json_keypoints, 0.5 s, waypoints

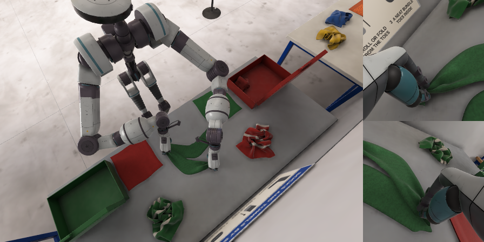R 585 -136 846, 1 -1 -100, 76 -65 2, 0, tips 19 52 152, 30 60 154, 3 60 154. L 838 29 841, 2 0 -100, -86 52 -2, 0, tips 20 -41 154, 30 -61 155, 6 -59 154. Base. Camera 948 -192 1988, -38 20 -90, 59 80 -7
{"right": {"points": [584.2, -134.3, 965.6, 577.8, -129.3, 845.5, 593.0, -142.3, 845.8], "thumb": [18.9, 51.6, 152.5], "index": [29.6, 59.6, 153.8], "middle": [3.4, 60.1, 154.1]}, "left": {"points": [834.7, 28.9, 961.2, 829.0, 34.1, 841.0, 846.1, 23.7, 841.4], "thumb": [20.4, -41.2, 153.7], "index": [30.1, -61.5, 154.6], "middle": [5.5, -59.0, 153.9]}, "base": [0.0, 0.0, 0.000]}

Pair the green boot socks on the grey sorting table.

{"right": {"points": [584.8, -134.2, 964.9, 578.3, -129.3, 844.8, 593.5, -142.3, 845.1], "thumb": [25.4, 81.6, 139.1], "index": [28.2, 41.3, 145.4], "middle": [6.5, 49.9, 148.6]}, "left": {"points": [833.6, 31.4, 976.0, 827.5, 36.5, 855.8, 845.0, 26.3, 856.2], "thumb": [24.9, -75.9, 140.3], "index": [28.0, -39.4, 144.5], "middle": [6.8, -50.2, 149.0]}, "base": [0.1, 0.0, 0.000]}
